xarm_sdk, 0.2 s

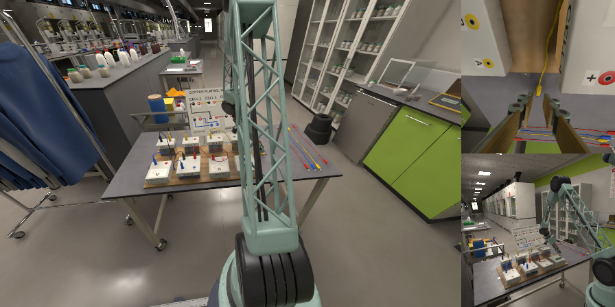R 345 -598 58, -44 -32 -84, 59 -81 1, 26. Base. Camera 31 142 645, 46 -62 -63, -80 -60 0
arm.set_servo_cartesian([344.6, -597.8, 58.3, 179.6, 33.0, 35.6])
arm.set_gripper_position(124)
base.move(0.0, 0.0, 0.0)

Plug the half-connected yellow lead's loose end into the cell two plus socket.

arm.set_servo_cartesian([344.0, -597.0, 42.3, 179.6, 33.0, 35.6])
base.move(0.1, 0.2, 0.0)
